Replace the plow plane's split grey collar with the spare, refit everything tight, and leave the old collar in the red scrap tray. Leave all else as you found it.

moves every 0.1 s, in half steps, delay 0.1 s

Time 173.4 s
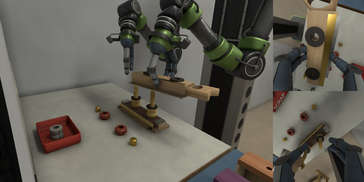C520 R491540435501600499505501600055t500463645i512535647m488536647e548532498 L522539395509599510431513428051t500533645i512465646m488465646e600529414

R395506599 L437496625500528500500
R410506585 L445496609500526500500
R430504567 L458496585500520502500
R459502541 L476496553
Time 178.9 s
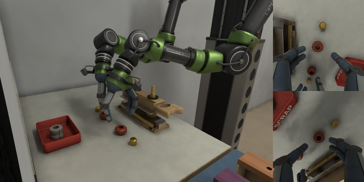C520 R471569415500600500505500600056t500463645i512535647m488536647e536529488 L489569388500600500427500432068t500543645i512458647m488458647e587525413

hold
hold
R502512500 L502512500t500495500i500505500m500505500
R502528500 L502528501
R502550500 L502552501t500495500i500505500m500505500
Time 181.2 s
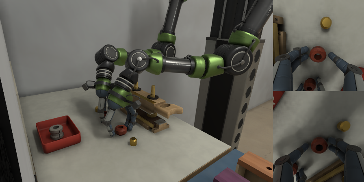C520 R471584414500600500505500600043t500469645i512529647m488530647e537530489 L489584389500600500427500432044t500531645i512470647m488470647e588525414

Rt500504499i500496499m500496499 Lt500496499i500503499m500503499
Rt500508498i500493498m500493498 Lt500493498i500506499m500506499
Rt500513496i500489497m500490497 Lt500489497i500509498m500508498
R502500500t500510497i500491498m500492498 Lm500508498
Rt500507499i500493499m500493499 Lt500489497i500509498m500509498
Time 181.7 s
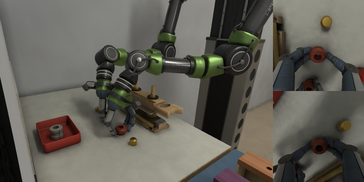C520 R471584414500600500505500600035t500474645i512525646m488526646e537530489 L489584389500600500427500432036t500526645i512474646m488474646e588525414

Rt500508499m500492499
Rt500509498i500491498m500491498 Lt500489497
Rt500511497i500490498m500490498 Li500510498m500510498
R502498500 L502496500
R502484500t500512496i500489497m500489497 L502482500t500488497
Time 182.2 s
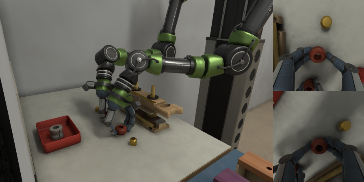C520 R471584414500600500505500600034t500474645i512525646m488526646e537530489 L489584389500600500427500432035t500526645i512474646m488474646e588525414

R502464500 L502464500
R502432500t500508498i500493498m500492498 L502434500
R502406501 L502406501
R502384501 L502384501
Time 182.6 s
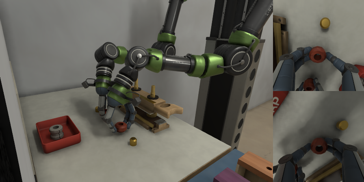C520 R471580414500600500505500600034t500474645i512525646m488526646e537530489 L489580388500600500427500432035t500526645i512474647m488474647e588525414

R503372503 L503372503
R510368508500498500500i500492498 L510370508500496500500
R522372513500492500500t500510497i500491498m500491498 L522372515500492500500
R546386526500484500500t500512497i500490498m500490498 L545384532500482500500
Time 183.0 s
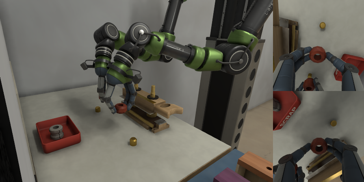C520 R472558415499600500505500600034t500474645i512525646m488526646e535529487 L490558389499600500428500431035t500526645i512474647m488474647e585524414

R570404540502476500500 L566402547500474498500
R592430553502468500500i500490497 L584430563500464498500
R605456562501462498500m500489497 L597456572500458498500
R611478565501458498500 L602478577500456500500
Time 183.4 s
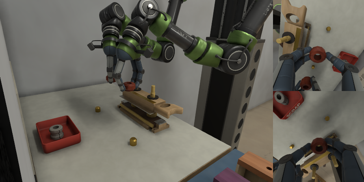C520 R482544421499600500492500600034t500474645i512525647m488526647e539530490 L499543396499600500438499421035t500526645i512474647m488474647e589526417

R609490563501458498500 L602492575500456500500
R594496554500464500500 L587498565502462500500
R572500541500472500500 L569500551501470498500
R546500526 L543500530
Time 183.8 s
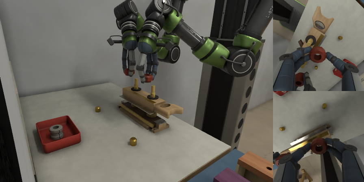C520 R497542430499600500472500596034t500474645i512524646m488526646e546532496 L513541407499600500456499410035t500526645i512474647m488474647e596528420

Rt500508498i500493499m500493499 L522502515500490498500
hold
R504500501i500493498m500493498
hold
